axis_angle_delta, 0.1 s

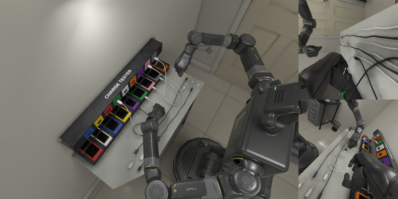R 444 -261 161, 0 1 -100, 12 99 1, 11, tips 18 28 107, 18 65 108, 6 43 74, -10 40 66, -21 40 59. L 512 -5 45, 59 -38 -71, 54 84 0, 11, tips 18 -28 107, 18 -65 108, 6 -43 74, -10 -40 66, -22 -39 60. Base. Camera 318 418 1049, 23 -42 -88, -89 -46 -1

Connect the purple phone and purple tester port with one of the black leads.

right position: 0.0 0.0 0.0; gripper: 1.1; thumb: 0.0 0.0 0.0; index: 0.0 0.1 0.0; middle: 0.0 0.1 -0.1; ring: 0.0 0.0 0.0; little: 0.0 0.0 0.0
left position: -0.3 0.1 -0.2; rotation: 0.01 -0.10 -1.00 4.5; gripper: 1.1; thumb: 0.1 0.0 0.0; index: 0.0 0.0 0.0; middle: 0.0 0.0 -0.1; ring: 0.0 0.0 -0.1; little: 0.0 0.0 0.0
base: 0.0 0.0 0.0
